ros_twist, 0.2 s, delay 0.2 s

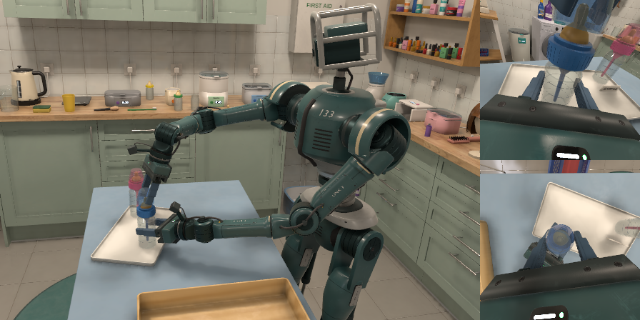R 600 -181 176, 34 -1 -94, -5 -100 0, 53. L 605 -184 71, 63 -76 -17, -77 -64 0, 56. Base. Camera 990 1018 774, -48 -80 -35, -86 50 4

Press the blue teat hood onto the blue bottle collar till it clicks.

right_twist: {linear: {x: -0.003, y: -0.004, z: -0.038}, angular: {x: 0.04, y: -0.01, z: 0.00}}
right_gripper: {position: 0.043}
left_twist: {linear: {x: 0.000, y: 0.000, z: 0.000}, angular: {x: 0.00, y: 0.00, z: 0.00}}
left_gripper: {position: 0.051}
cmd_vel: {linear: {x: 0.000, y: 0.000}, angular: {z: 0.00}}
